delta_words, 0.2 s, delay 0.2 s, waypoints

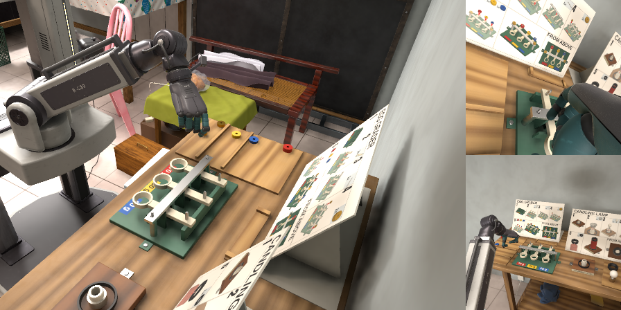R -52 539 787, 1 100 1, 52 0 -85, 28, tips 16 15 108, 16 79 107, 6 36 87, -8 31 78, -18 32 70. Base. Camera 658, 6 61 79, 100 -9 0

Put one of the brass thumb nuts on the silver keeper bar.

R right 10 down 10 away 110 cw 21 tipleft 1 close 9t500507497i501492497m500499499r500500499l500501500 B500500500
